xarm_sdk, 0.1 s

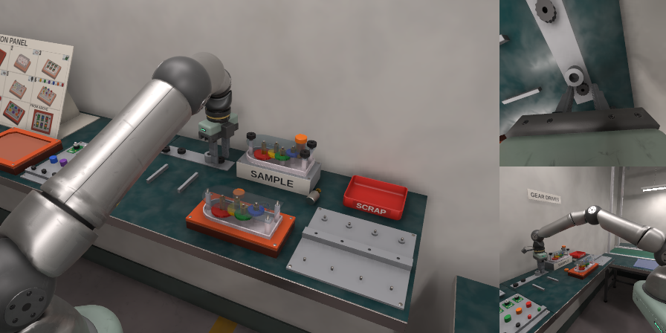R 630 -323 18, 0 0 -100, 64 -77 0, 34. Base. Camera -342 -247 601, 83 -14 -54, -16 -99 0
arm.set_servo_cartesian([630.4, -323.4, 18.2, -180.0, 0.1, 39.8])
arm.set_gripper_position(263)
base.move(0.0, 0.0, 0.0)

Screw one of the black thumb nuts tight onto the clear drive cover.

arm.set_servo_cartesian([629.5, -323.8, 18.2, -180.0, 0.1, 39.8])
arm.set_gripper_position(0)
base.move(0.1, 0.1, 0.0)
